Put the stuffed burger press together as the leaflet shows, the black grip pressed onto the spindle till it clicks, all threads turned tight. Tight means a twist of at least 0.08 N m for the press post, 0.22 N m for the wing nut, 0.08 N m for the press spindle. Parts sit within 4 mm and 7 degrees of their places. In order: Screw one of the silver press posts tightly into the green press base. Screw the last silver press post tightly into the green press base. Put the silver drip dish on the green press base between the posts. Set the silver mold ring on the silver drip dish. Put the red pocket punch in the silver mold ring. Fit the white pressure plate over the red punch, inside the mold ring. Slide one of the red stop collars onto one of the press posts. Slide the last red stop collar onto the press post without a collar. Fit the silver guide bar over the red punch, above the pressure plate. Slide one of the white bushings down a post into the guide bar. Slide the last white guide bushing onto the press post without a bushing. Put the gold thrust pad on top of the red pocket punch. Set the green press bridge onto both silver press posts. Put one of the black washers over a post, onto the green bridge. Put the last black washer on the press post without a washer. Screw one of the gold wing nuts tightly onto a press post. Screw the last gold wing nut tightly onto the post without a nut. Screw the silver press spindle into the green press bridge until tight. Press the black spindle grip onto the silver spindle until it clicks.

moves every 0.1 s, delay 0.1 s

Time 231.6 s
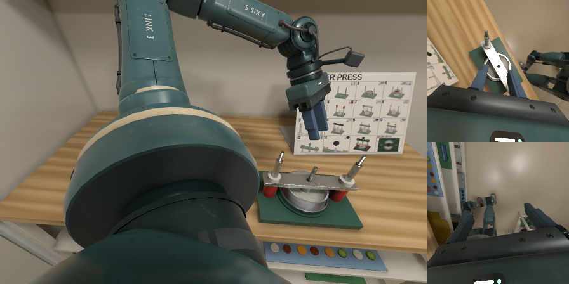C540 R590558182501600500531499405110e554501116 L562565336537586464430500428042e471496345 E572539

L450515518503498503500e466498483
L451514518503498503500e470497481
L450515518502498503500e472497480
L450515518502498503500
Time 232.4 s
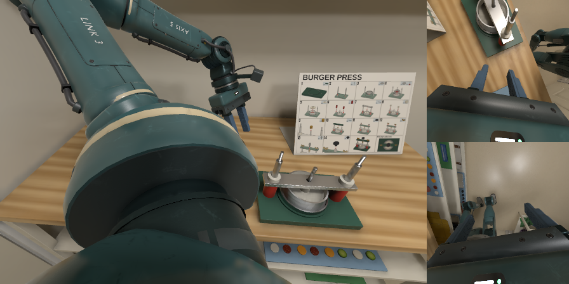C540 R590558182501600500531499405110e554501116 L519577352534590472436501423042e444496329 E572539

L450514519502498504500
L451514518502498503500
L450514518503497503500
L450514518503497503500
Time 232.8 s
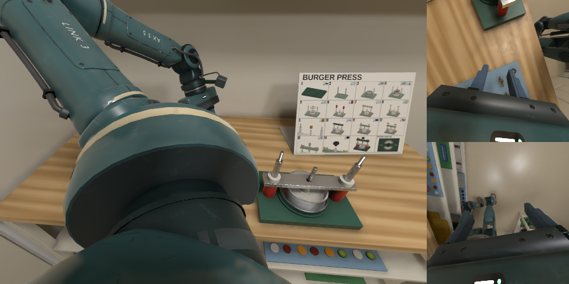C540 R590558182501600500531499405110e554501116 L497584360532592476439500421042e437498323 E572539

L451513518502498503500
L452514518502498503500
L452515518502497503500
L454518518502497503500
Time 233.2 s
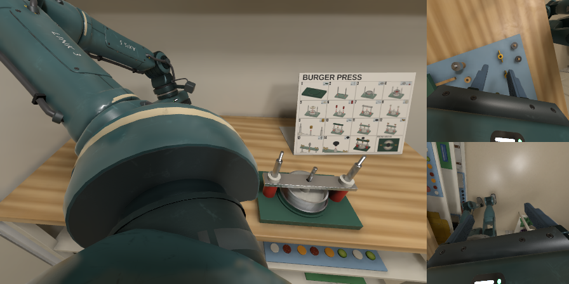C540 R590558182501600500531499405110e554501116 L475590368530593480442501418042e432501320 E572539

L456523517502498503500
L462529514501498503500
L469532511501498503500
L482528507
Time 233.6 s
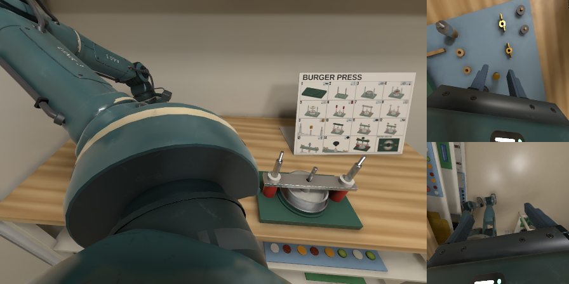C540 R590558182501600500531499405110e554501116 L456600375527595483446501416042e430508322 E572539

L493519503
L498509501
hold
hold
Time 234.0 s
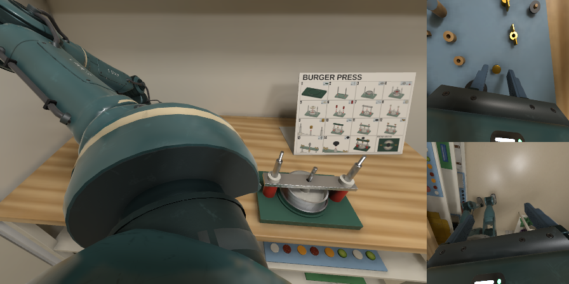C540 R590558182501600500531499405110e554501116 L450609376526595484446500416042e429513325 E572539

hold
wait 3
L501506500
L502512500
L502514500501500499500
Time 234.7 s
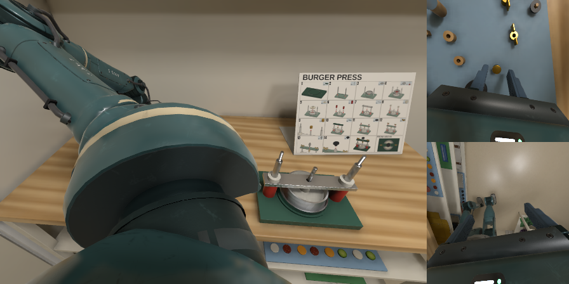C540 R590558182501600500531499405110e554501116 L451610376525595484446500416042e429513325 E572539

L501514500
L500512500
L499508500
L500504500
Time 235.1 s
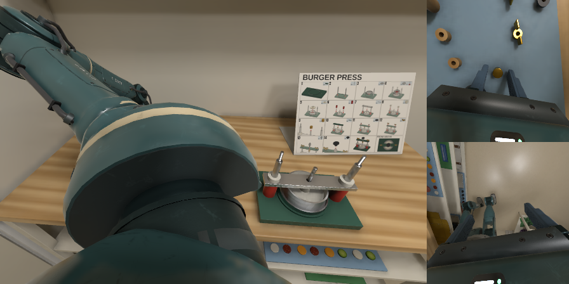C540 R590558182501600500531499405110e554501116 L451616376526595485446501416042e429517327 E572539

hold
hold
L500500500500500500460
L500500500500500500460
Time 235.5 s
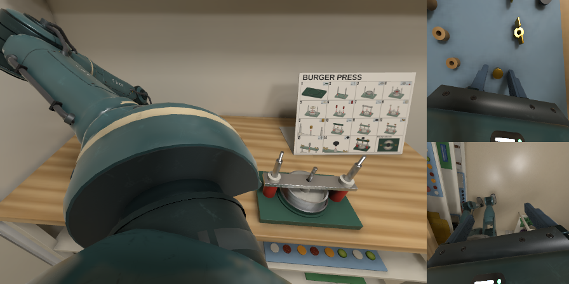C540 R590558182501600500531499405110e554501116 L451617376526595485446501416042e429517327 E572539

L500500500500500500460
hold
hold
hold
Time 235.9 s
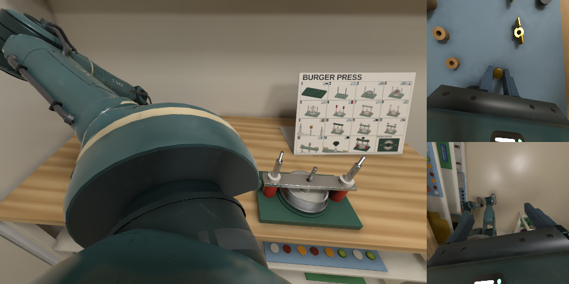C540 R590558182501600500531499405110e554501116 L451617376526595485446501416021e429517327 E572539

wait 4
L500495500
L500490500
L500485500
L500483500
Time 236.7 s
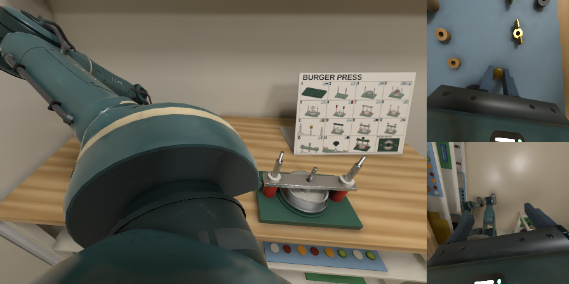C540 R590558182501600500531499405110e554501116 L451615376526595485446501416021e429516327 E572539

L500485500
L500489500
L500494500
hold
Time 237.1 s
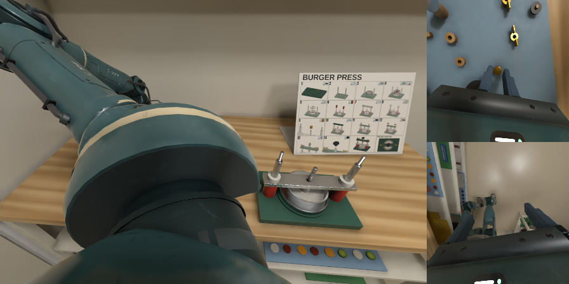C540 R590558182501600500531499405110e554501116 L451608376526595485446502416020e429512324 E572539

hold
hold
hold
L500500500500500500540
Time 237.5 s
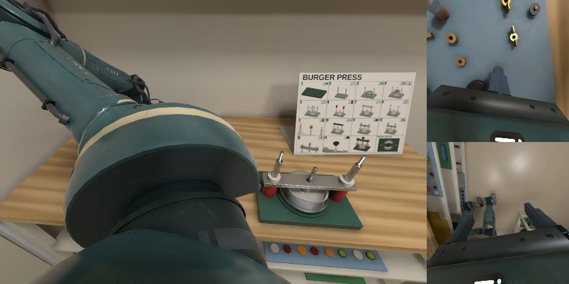C540 R590558182501600500531499405110e554501116 L451608376526595485446501416000e429512324 E572539

L500500500500500500540
L500500500500500500540
L500500500500500500535
hold
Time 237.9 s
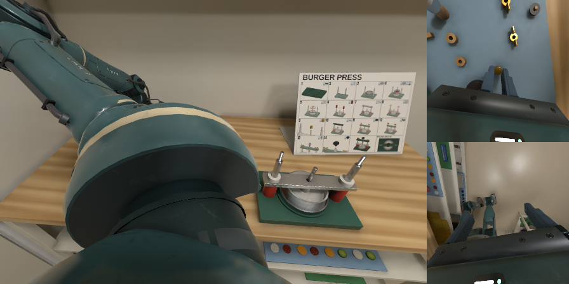C540 R590558182501600500531499405110e554501116 L451608376526595485446501416021e429512324 E572539

hold
hold
hold
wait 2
L499506499
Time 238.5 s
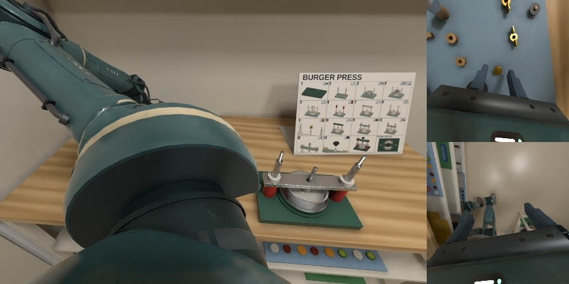C540 R590558182501600500531499405110e554501116 L451608376526595485446501416043e429512324 E572539

L498512499499500501500
L498516499
L499517500
L500514500
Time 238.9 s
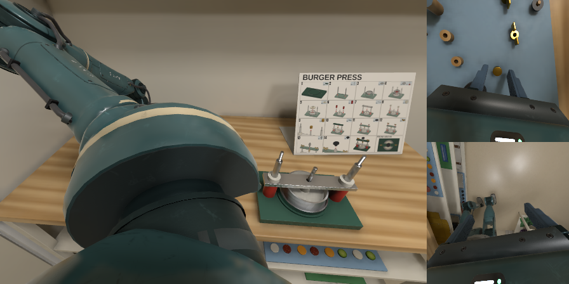C540 R590558182501600500531499405110e554501116 L450613376525595484446500416043e429514326 E572539

L500509500
hold
L500501500
L500500500500500500460
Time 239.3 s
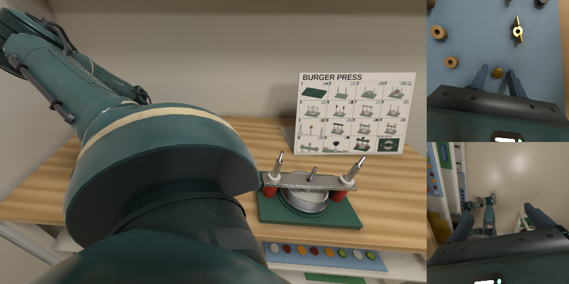C540 R590558182501600500531499405110e554501116 L451617376525595484446500416043e429517328 E572539

L500500500500500500460
L500500500500500500462
hold
hold
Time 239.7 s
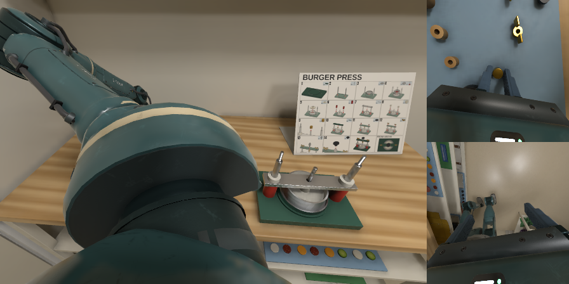C540 R590558182501600500531499405110e554501116 L450617376525595484446500416022e429517328 E572539

hold
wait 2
L500496500
L500491500
L500485500
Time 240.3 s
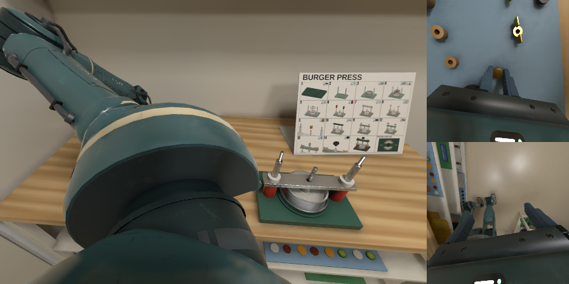C540 R590558182501600500531499405110e554501116 L451616376525595484446500416021e429516327 E572539

L500482500
L500484500
L500489500
L500494500
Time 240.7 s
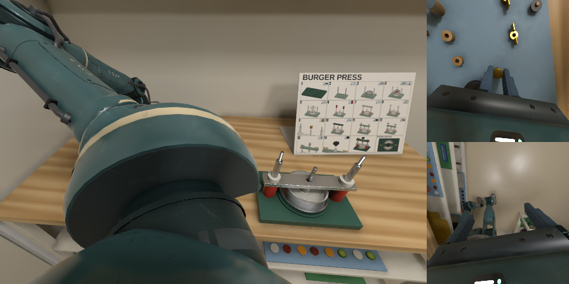C540 R590558182501600500531499405110e554501116 L451609376525595484446500416021e429513325 E572539

hold
hold
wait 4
L503489498500502500500
L509477496500504500500
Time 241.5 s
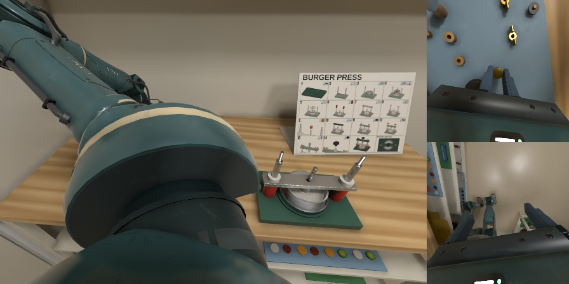C540 R590558182501600500531499405110e554501116 L451608376525595484446500416021e429512324 E572539

L520471491500508500500
L532470486500512499500
L540474482500515500500
L543479481500516500500
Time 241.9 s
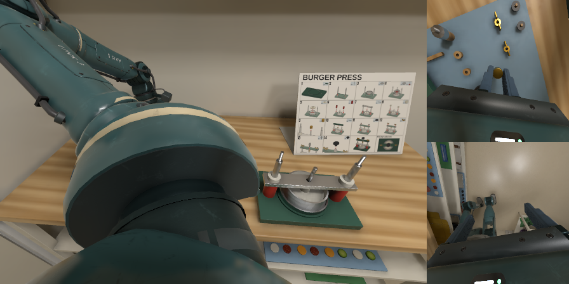C540 R590558182501600500531499405110e554501116 L459596372523595482436501423021e431505321 E572539

L544483481499517499500
L544486481499518499500
L545487480500518499500
L546487480500517500500
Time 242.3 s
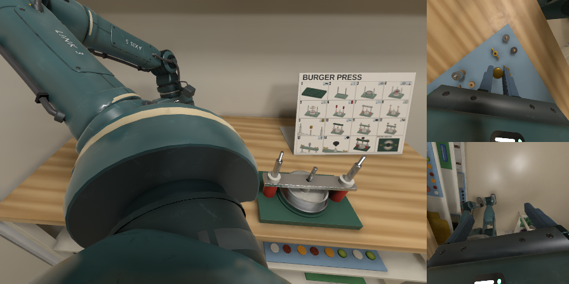C540 R590558182501600500531499405110e554501116 L479588364517596476418501442021e435500322 E572539

L546487480500517500500
L545487481500518499500
L545486481499518499500
L546486480499518500500
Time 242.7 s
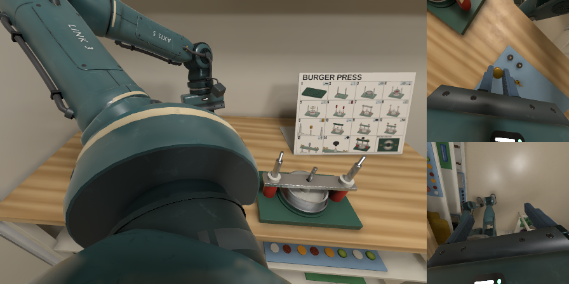C540 R590558182501600500531499405110e554501116 L499582355510596473406501467021e440498328 E572539

L545487480500517500500
L545487481500517499500e527509527
L545487481499518499500e531512529
L544487482499517499500e535517530
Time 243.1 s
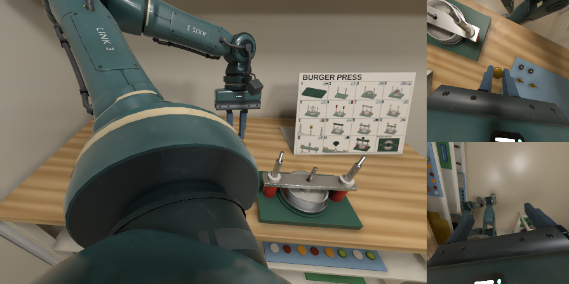C540 R590558182501600500531499405110e554501116 L519576346502596471400500494021e451502339 E572539

L541488483500515499500e534518527
L537489485500514499500e535513521
L535490486500514499500e539503514
L537490485500514499500e544485503
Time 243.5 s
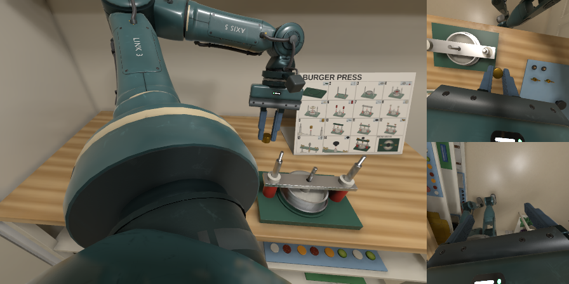C540 R590558182501600500531499405110e554501116 L537571339494596471402500518021e466508351 E572539

L538491485500514499500e547475495
L541497483500515499500e552477492
L544505482500517499500
L537520485499514499500
